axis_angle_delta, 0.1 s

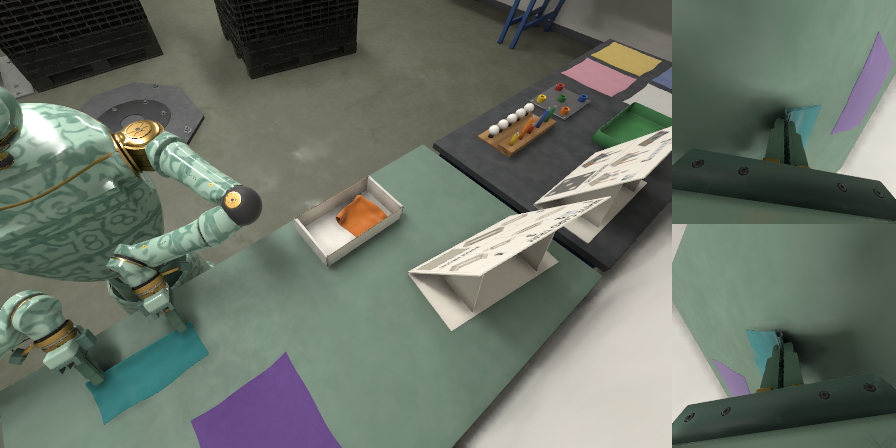R 448 -123 20, 61 0 -79, -79 0 -61, 3. L 453 78 21, 62 1 -79, 79 0 62, 3. Base. Camera 873 252 818, -45 35 -82, 61 79 0

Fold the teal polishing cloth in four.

right position: 0.0 0.0 0.1; gripper: 1.4
left position: 0.0 0.0 0.1; rotation: 0.87 -0.42 0.26 0.1; gripper: 1.4
base: 0.0 0.0 0.0
